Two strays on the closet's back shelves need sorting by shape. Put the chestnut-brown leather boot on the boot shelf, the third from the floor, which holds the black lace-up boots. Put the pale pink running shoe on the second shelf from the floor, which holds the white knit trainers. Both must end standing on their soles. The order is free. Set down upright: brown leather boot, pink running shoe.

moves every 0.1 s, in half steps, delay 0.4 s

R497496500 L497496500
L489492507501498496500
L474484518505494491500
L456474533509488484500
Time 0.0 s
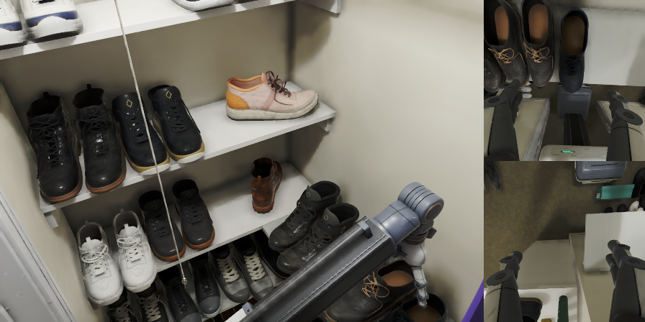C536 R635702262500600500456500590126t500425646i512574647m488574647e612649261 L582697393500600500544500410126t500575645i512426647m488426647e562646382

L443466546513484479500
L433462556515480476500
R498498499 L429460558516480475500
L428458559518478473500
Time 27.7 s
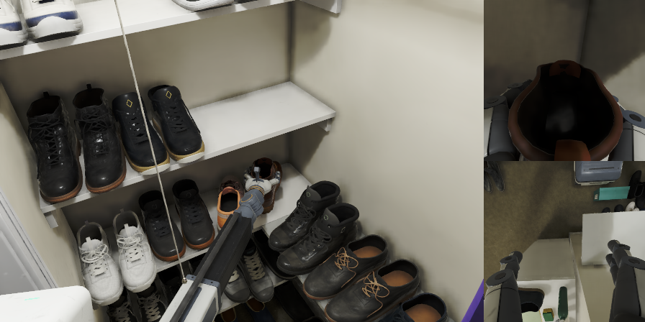C536 R635687263500600500456500590126t500425646i512574647m488574647e612635261 L507729539520520596598500480089t500554646i512448647m488448647e488712457

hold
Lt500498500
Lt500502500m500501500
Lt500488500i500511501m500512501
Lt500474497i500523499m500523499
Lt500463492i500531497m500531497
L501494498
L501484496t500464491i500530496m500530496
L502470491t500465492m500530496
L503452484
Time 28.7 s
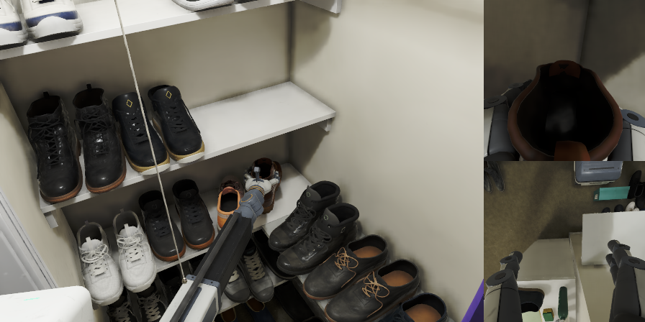C536 R635687263500600500456500590126t500425646i512574647m488574647e612635261 L507729539520520596598500480083t500548646i512448647m488449647e488712457

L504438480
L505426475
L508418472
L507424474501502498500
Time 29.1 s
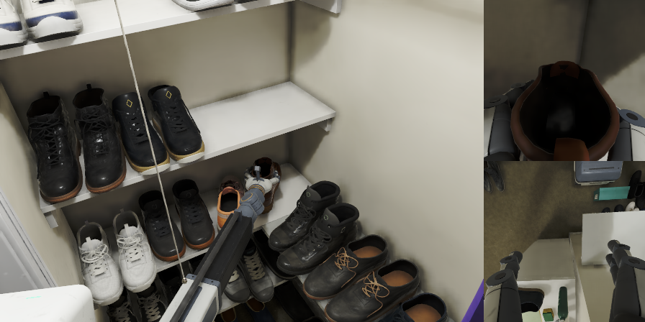C536 R635687263500600500456500590126t500425646i512574647m488574647e612635261 L507727539520521596598500480074t500544645i512453647m488452646e488710456

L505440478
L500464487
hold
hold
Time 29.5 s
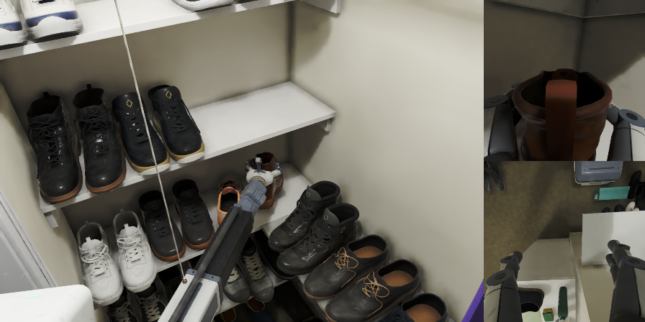C536 R635687263500600500456500590126t500425646i512574647m488574647e612634261 L509714534520521596598500480073t500544645i512454647m488453646e489699452

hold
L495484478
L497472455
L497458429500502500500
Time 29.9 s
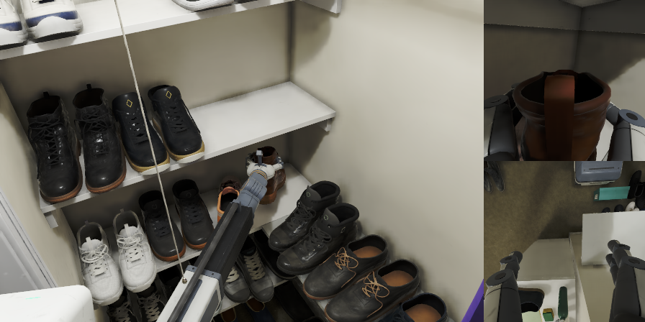C536 R635687263500600500456500590126t500425646i512574647m488574647e612634261 L510706532520521596598500479073t500544645i512454647m488453646e489693449

L498448414500504500500
L498438404
L501434401501502498500
L502430402501502498500
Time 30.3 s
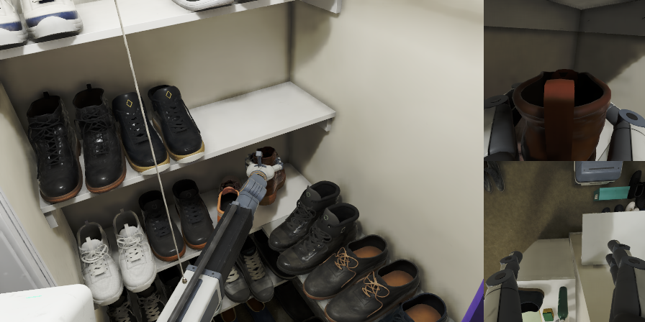C536 R635687263500600500456500590126t500425646i512574647m488574647e612634261 L509704528521520596598500479073t500544645i512454647m488453646e489691445

L503424405500504500500
L502418409
L502414415501502498500
L504408422501502498500
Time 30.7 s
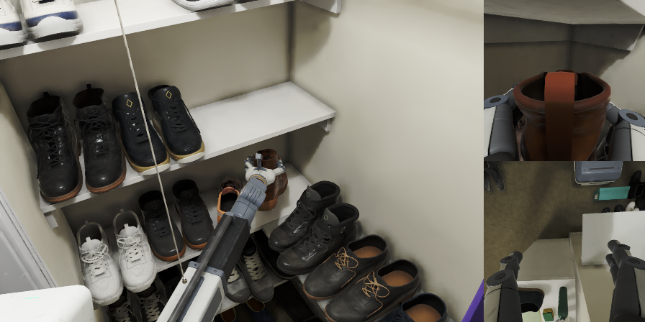C536 R635687263500600500456500590126t500425646i512574647m488574647e612634261 L510693509522521595597500477073t500544645i512454647m488453646e486683427

L502404428501504498500
L501398435
L501392443500504500500
L503388447500504500500
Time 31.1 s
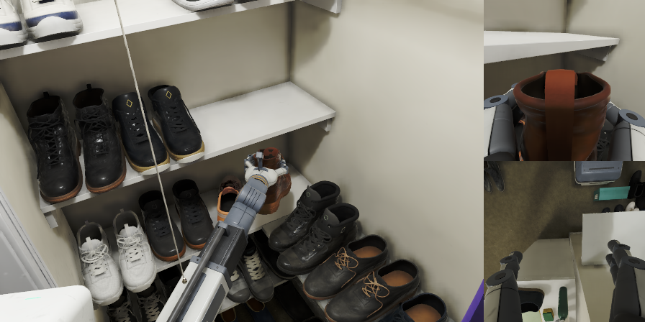C536 R635687263500600500456500590126t500425646i512574647m488574647e612635261 L510680492524521595597500475073t500544645i512454647m488453646e485670410

L502388452503504500500
L499388455503506500500
L498386459501506498500
L496384465501502498500
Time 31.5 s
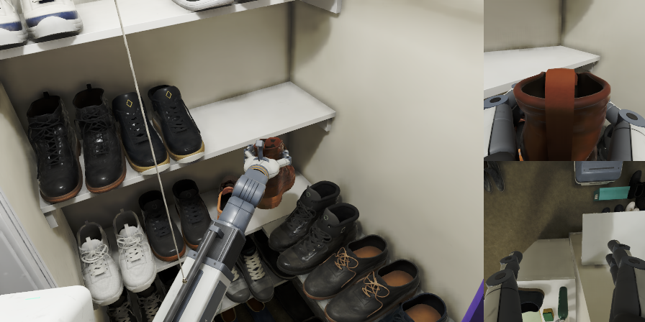C536 R635687263500600500456500590126t500425646i512574647m488574647e612635261 L511658476527521594596500473073t500544645i512454647m488453646e484654399

L492382475501496498500
L485382493501490498500
L481384510501484498500
L475388526503478500500
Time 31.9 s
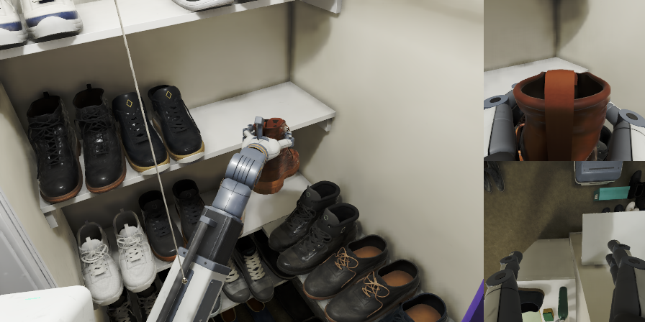C536 R635687263500600500456500590126t500425646i512574647m488574647e612635261 L512635467530521593595500469073t500544645i512454647m488453646e483636392

L473390538503474500500
L469400552501474498500
L464412564500478500500
L457432574502482501500
